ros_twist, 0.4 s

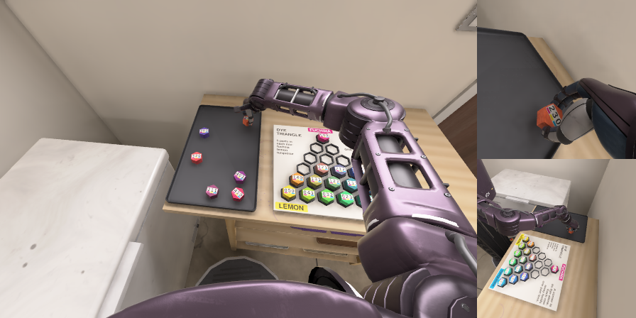R 648 -87 903, 0 0 -100, 99 15 0, 31, tips 13 17 104, 20 61 105, 5 61 106, -8 33 52, -17 33 46. Base. Camera 124 -7 1386, 57 -5 -82, -8 -100 0

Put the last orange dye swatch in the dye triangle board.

twist: {linear: {x: -0.161, y: -0.124, z: 0.033}, angular: {x: 0.00, y: 0.01, z: 0.13}}
gripper: {position: 0.016}
thumb: {thumb_x: 0.000, thumb_y: 0.000, thumb_z: 0.000}
index: {index_x: 0.000, index_y: 0.000, index_z: 0.000}
middle: {middle_x: 0.000, middle_y: 0.000, middle_z: 0.000}
ring: {ring_x: 0.001, ring_y: 0.000, ring_z: -0.004}
little: {little_x: -0.001, little_y: 0.000, little_z: -0.007}
cmd_vel: {linear: {x: 0.000, y: 0.000}, angular: {z: 0.000}}
